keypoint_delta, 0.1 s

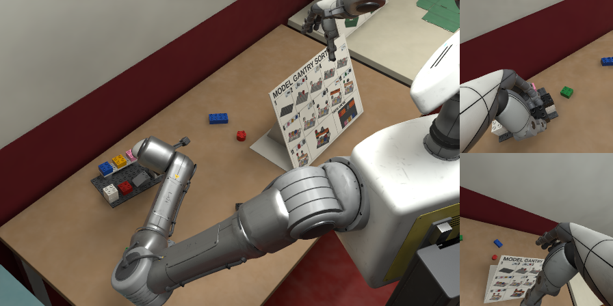R 277 805 1130, 0 100 0, -37 0 93, 104, tips 9 -10 133, 25 112 135, 7 113 135, -11 113 131. L -127 1186 1026, 23 96 18, 64 -1 -77, 25, tips 15 -29 134, 25 -70 135, 7 -70 135, -11 -47 60. Base. Camera 1306, 5 74 67, 100 -7 0

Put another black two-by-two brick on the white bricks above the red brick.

R500500500499500500499500500 L447504485490500512510499490t503460482i497521492m499519491r500501500 B500500500
